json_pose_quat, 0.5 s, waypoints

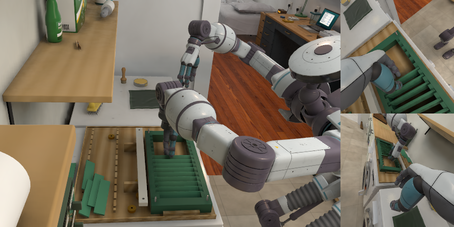R 557 -397 196, 0 0 -100, 59 81 0, 56, tips 21 19 153, 34 96 154, 9 96 155. L 679 -15 57, 2 52 -85, 4 85 52, 16, tips 21 -39 153, 30 -76 155, 6 -76 155. Base. Camera 873 1059 825, -14 -87 -48, -99 12 7
{"right": {"position": [0.557, -0.397, 0.196], "rotation": [0.001, 0.309, 0.951, -0.001], "gripper": 0.056, "thumb": [0.021, 0.019, 0.153], "index": [0.034, 0.096, 0.154], "middle": [0.009, 0.096, 0.155]}, "left": {"position": [0.679, -0.015, 0.057], "rotation": [0.003, 0.021, 0.963, 0.270], "gripper": 0.016, "thumb": [0.021, -0.039, 0.153], "index": [0.030, -0.076, 0.155], "middle": [0.006, -0.076, 0.155]}, "base": [0.000, 0.000, 0.000]}

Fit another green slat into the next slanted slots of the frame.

{"right": {"position": [0.556, -0.398, 0.196], "rotation": [0.001, 0.307, 0.952, 0.000], "gripper": 0.057}, "left": {"position": [0.702, 0.012, 0.107], "rotation": [-0.002, -0.052, 0.974, 0.219], "thumb": [0.021, -0.040, 0.153], "index": [0.029, -0.076, 0.155], "middle": [0.006, -0.077, 0.155]}}
